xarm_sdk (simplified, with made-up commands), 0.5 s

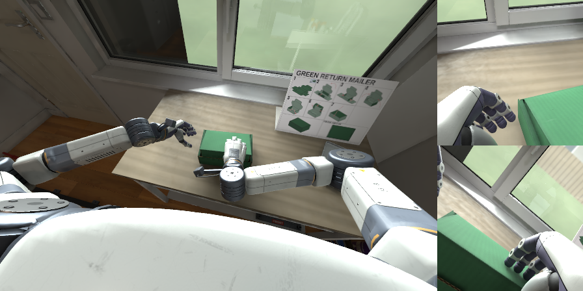R 429 19 847, 41 1 -91, 91 4 41, 49, tips 16 16 124, 22 80 125, 4 81 125, -13 77 122, -28 78 109. L 466 192 854, 3 -54 -84, -99 -10 3, 51, tips 11 -14 124, 21 -80 125, 4 -80 125, -13 -81 122, -28 -83 109. Base. Head 10 57. Camera 118 12 1375, 54 9 -84, 17 -99 0
right.set_servo_cartesian([429.0, 18.8, 846.7, 155.9, 0.2, 92.4])
right.set_gripper_position(437)
right.move_thumb(16.1, 16.3, 124.3)
right.move_index(21.7, 80.2, 125.5)
right.move_middle(4.1, 81.1, 125.0)
right.move_ring(-12.7, 77.4, 121.8)
right.move_little(-27.6, 78.3, 109.1)
left.set_servo_cartesian([466.5, 191.6, 853.9, 178.0, -32.8, -83.3])
left.set_gripper_position(449)
left.move_thumb(10.9, -14.4, 124.0)
left.move_index(21.4, -80.2, 125.4)
left.move_middle(4.0, -79.9, 125.4)
left.move_ring(-12.6, -80.6, 121.8)
left.move_little(-27.7, -82.7, 109.1)
base.move(0.0, 0.0, 0.0)
head.move(9.9, 57.0)

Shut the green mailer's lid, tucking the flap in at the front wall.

right.set_servo_cartesian([417.3, 18.6, 822.8, 169.4, -0.1, 92.4])
right.set_gripper_position(537)
right.move_thumb(15.0, 10.4, 124.3)
right.move_index(20.5, 86.0, 125.5)
right.move_middle(4.1, 86.1, 125.1)
right.move_ring(-12.6, 84.2, 121.8)
right.move_little(-27.2, 85.9, 109.1)
left.set_servo_cartesian([465.8, 193.8, 855.6, 177.9, -32.9, -83.3])
left.set_gripper_position(457)
left.move_thumb(15.0, -13.0, 124.8)
left.move_index(20.7, -79.9, 125.3)
left.move_middle(4.1, -79.8, 125.3)
left.move_ring(-12.6, -80.8, 121.8)
left.move_little(-27.6, -82.9, 109.3)
base.move(0.0, 0.2, 0.0)
head.move(10.0, 56.9)
